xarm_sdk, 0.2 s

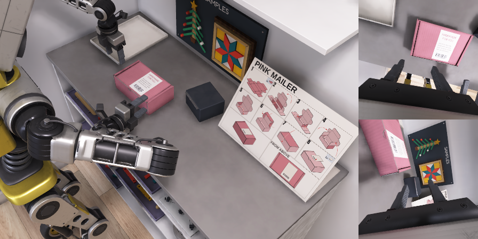R 410 -110 137, 96 22 -15, 15 0 99, 50. L 453 123 189, 6 1 -100, 7 -100 0, 70. Base. Camera -37 -866 1090, 40 50 -77, 77 -64 -1
right.set_servo_cartesian([410.3, -110.1, 137.0, 98.6, -1.8, 102.4])
right.set_gripper_position(390)
left.set_servo_cartesian([453.4, 122.5, 188.6, -179.9, -3.2, 3.8])
left.set_gripper_position(540)
base.move(0.0, 0.0, 0.0)

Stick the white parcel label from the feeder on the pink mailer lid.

finish()
